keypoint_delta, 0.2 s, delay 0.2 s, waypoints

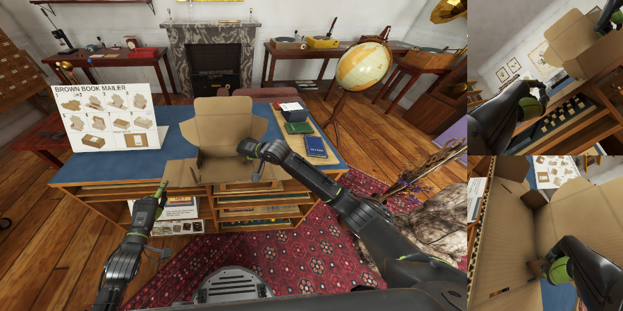R 53 506 470, 8 88 46, -85 -18 49, 0, tips 12 42 122, 17 52 126, 6 45 63, -10 43 56, -22 42 51. L -266 541 284, 2 63 77, -2 77 -63, 0, tips 32 -78 95, 29 -110 121, 6 -40 64, -10 -38 59, -22 -37 55. Base. Head -4 47. Camera 1392, 0 73 68, 100 0 0

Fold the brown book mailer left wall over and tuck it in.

R498514501501502493501503493t508534481i509460473m500500500r500500500l501499501 L503520488491496505489495504t501500500i500500500m500500500r500500500l500500499 B500500500 E503499
